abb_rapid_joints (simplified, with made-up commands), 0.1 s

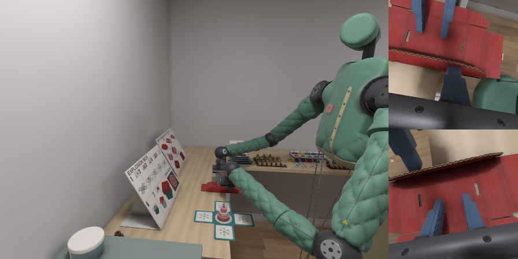R joints 22 44 -43 104 76 -68 -57, 656 -185 868, -1 58 -81, 100 1 0, 30. L joints 29 24 -58 105 55 -70 -32, 607 -109 881, 0 -57 -82, -100 0 0, 0. Torso joints 881. Base. Camera 697 942 1457, 11 -97 -20, -99 -11 0
T_ROB_R: MoveAbsJ [22.3,44.3,-42.8,103.7,75.8,-68.4,-56.8], v10, fine, tool0;
T_ROB_R: g_MoveTo 30.3;
T_ROB_L: MoveAbsJ [29.1,23.6,-57.7,105.4,54.7,-70.0,-31.6], v10, fine, tool0;
T_ROB_L: g_MoveTo 0.0;
Set_torso [881.4];
Set_base [0.0,0.0,0.0];

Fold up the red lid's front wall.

T_ROB_R: MoveAbsJ [22.2,44.1,-43.1,103.5,74.7,-68.1,-56.0], v40, fine, tool0;
T_ROB_L: MoveAbsJ [29.1,22.7,-58.0,104.6,54.2,-69.6,-31.6], v60, fine, tool0;
